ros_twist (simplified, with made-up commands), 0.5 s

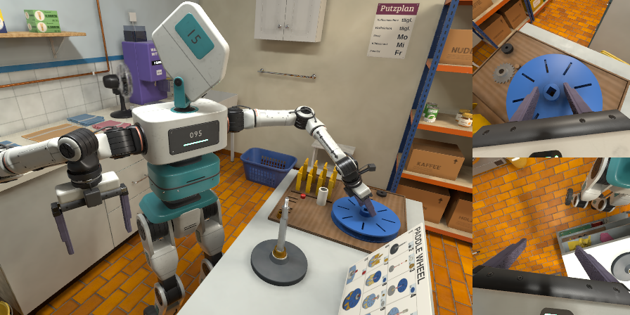R 328 -383 261, 0 0 -100, 0 100 0, 128. L 539 593 77, 23 52 -82, 91 -41 0, 64. Base. Camera 974 -443 768, -72 54 -44, 59 80 3

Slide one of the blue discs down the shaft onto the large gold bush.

right_twist: {linear: {x: 0.000, y: 0.000, z: 0.000}, angular: {x: 0.00, y: 0.00, z: 0.00}}
right_gripper: {position: 0.128}
left_twist: {linear: {x: 0.000, y: 0.006, z: -0.022}, angular: {x: 0.00, y: 0.00, z: 0.00}}
left_gripper: {position: 0.037}
cmd_vel: {linear: {x: 0.000, y: 0.000}, angular: {z: 0.000}}
